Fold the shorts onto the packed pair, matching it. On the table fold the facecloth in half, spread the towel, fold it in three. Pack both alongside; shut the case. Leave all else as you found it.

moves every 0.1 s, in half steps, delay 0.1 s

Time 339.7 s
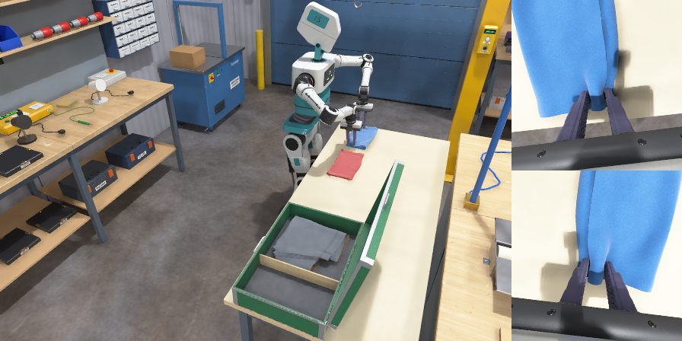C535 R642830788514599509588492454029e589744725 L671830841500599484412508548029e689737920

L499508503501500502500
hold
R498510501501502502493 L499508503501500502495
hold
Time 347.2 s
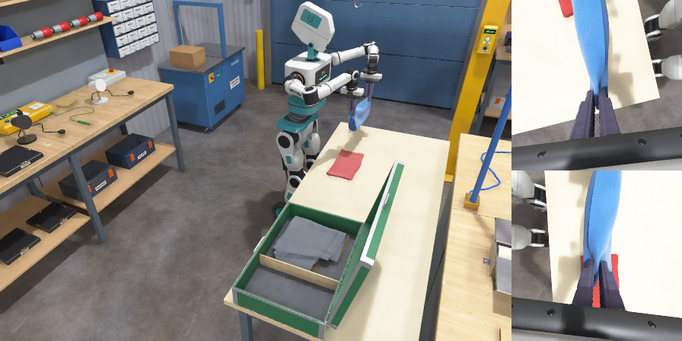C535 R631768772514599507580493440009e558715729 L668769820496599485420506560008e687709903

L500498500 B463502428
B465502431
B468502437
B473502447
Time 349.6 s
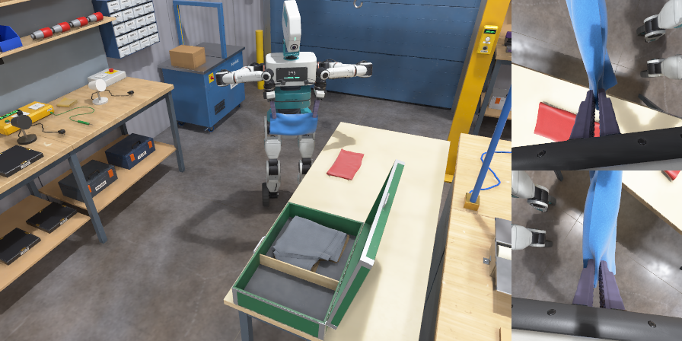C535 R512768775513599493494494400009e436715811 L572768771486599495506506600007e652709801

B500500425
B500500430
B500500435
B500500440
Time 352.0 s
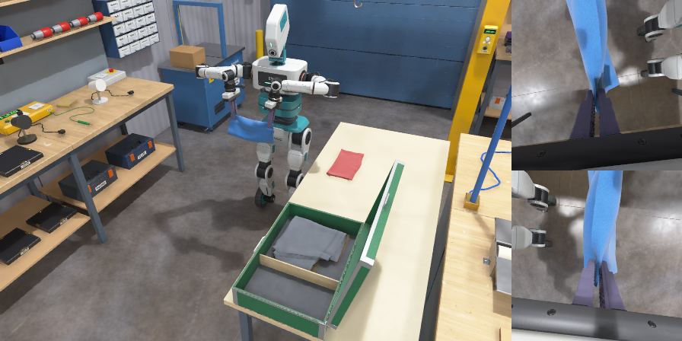C535 R453768773508599488450494414009e401715839 L505768742485599502550506586007e590710733

B558500500
B561500500
B564500500
B566500499
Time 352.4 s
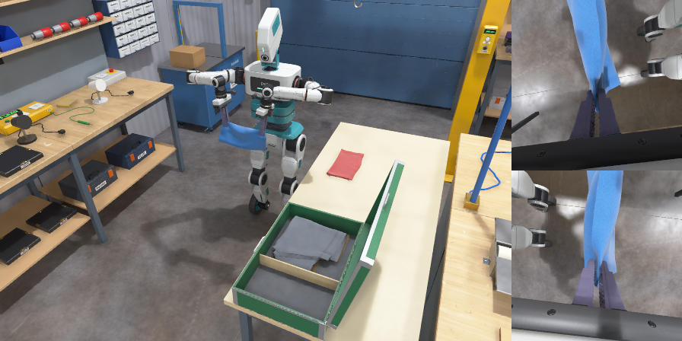C535 R440768751508599488450494414009e389715817 L493768720485599502550506586007e577710711

B568500499
B570500500
B572500500
B573500500
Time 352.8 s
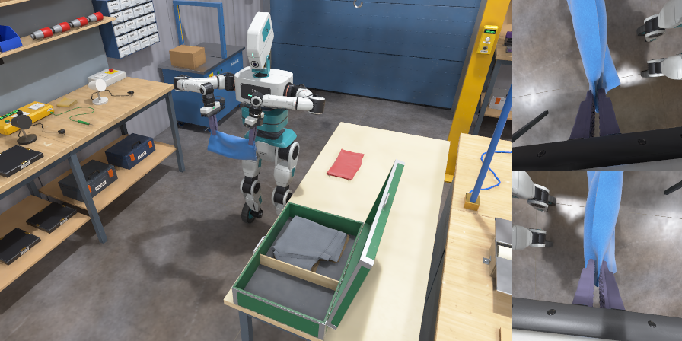C535 R425768725508599488450494414009e374715791 L477768694485599502550506586007e562710685

B574500500
B574500500
B574500499
B574500499
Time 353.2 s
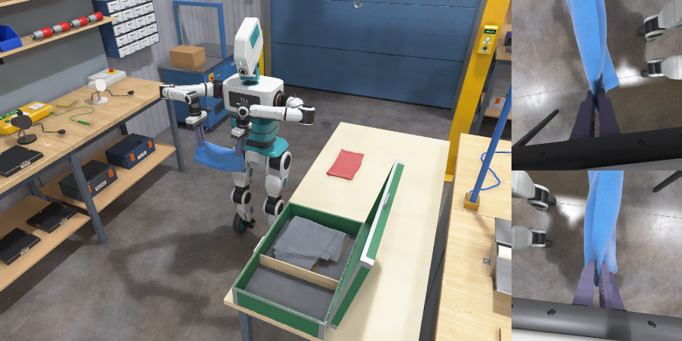C535 R409768697508599488450494414009e358715763 L461768666485599502550506586007e546710657

B574500500
B574500500
B573500500
B571500500
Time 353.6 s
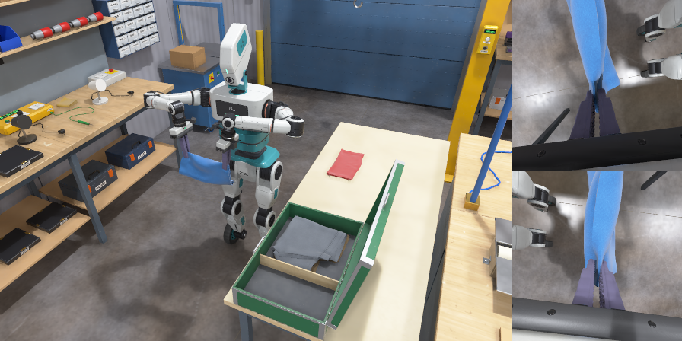C535 R393768669508599488450494414009e341715735 L445768638485599502550506586007e529710629

B569500500
B568500499
B566500499
B563500500
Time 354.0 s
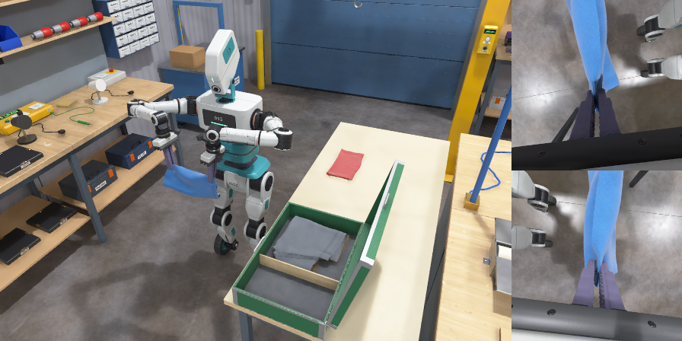C535 R379768645508599488450494414009e326715708 L431768614485599502550506586007e514710602

B560500500
B557500500
B554500500
B550500500
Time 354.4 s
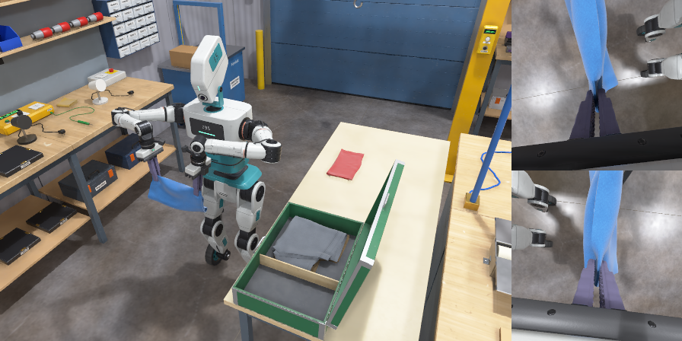C535 R364768619508599488450494414009e313715685 L416768588485599502550506586007e500710579

B547500500
B543500500
B539500500
B534500499
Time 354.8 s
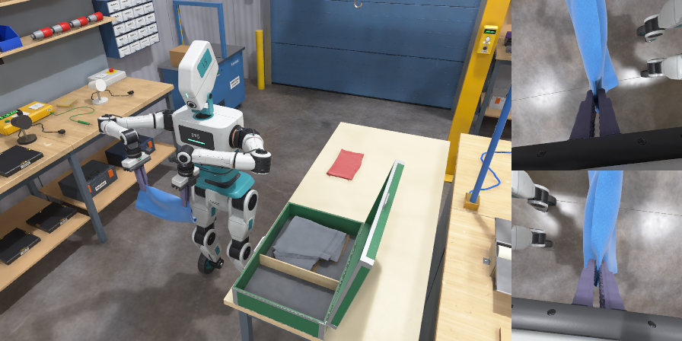C535 R353768601508599488450494414009e302715667 L405768570485599502550506586007e490710561

B530500499
B526500500
B521500500
B516500500
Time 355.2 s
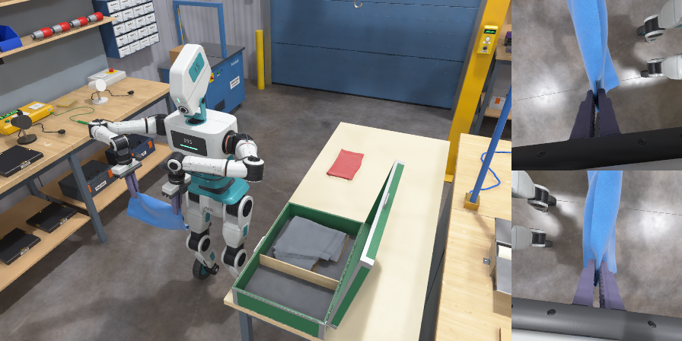C535 R347768590508599488450494414009e295715656 L399768559485599502551506586007e483710549

B512500500
B507500500
B503500501
B503500507
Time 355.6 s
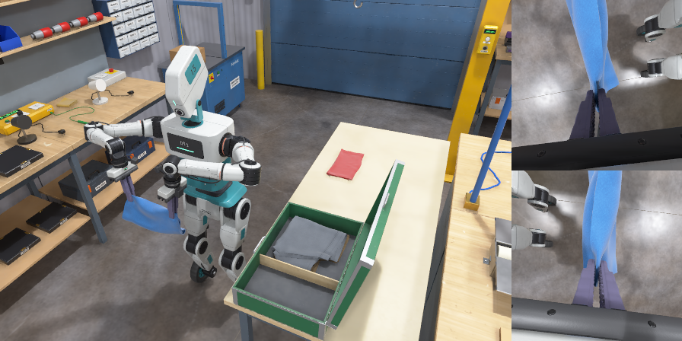C535 R344768584508599488450494414009e293715651 L396768553485599502551506586007e480710544

B508500517
B514500528
L500502496 B520500538
R501500497500500500500 B524501547
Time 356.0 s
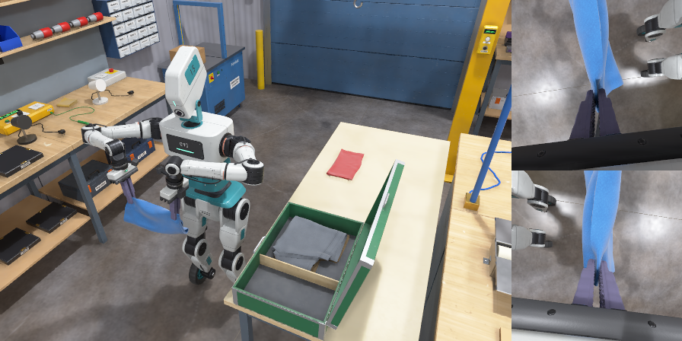C535 R346768578509599488454493412009e292715642 L399768550485599501546506588007e484710544

L502500499 B528502556
B531502563
R501500497 L504502498502498499500 B534502569
R501500497500496500500 B537502573
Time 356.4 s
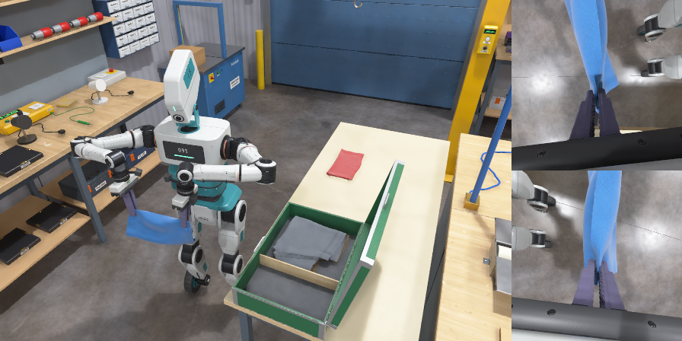C535 R355768556511599490468493405009e291715610 L413768537485599499532506595007e497710545

R502500499 L502500499500498500500 B539502577
B539503578
B539503579
B538503577
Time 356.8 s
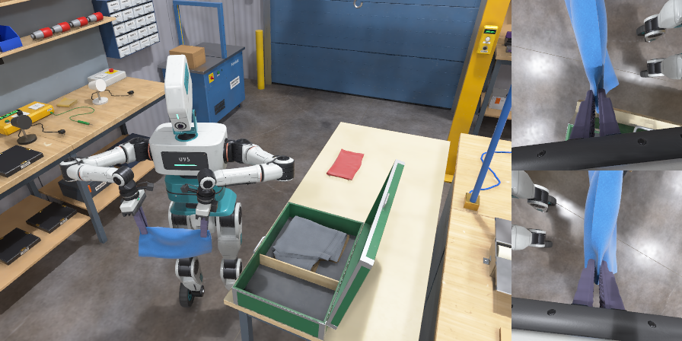C535 R374768528513599493492494401009e300715566 L435769522486599496508506600007e515710551

B537503575
B535503571
B532502565
B529501558
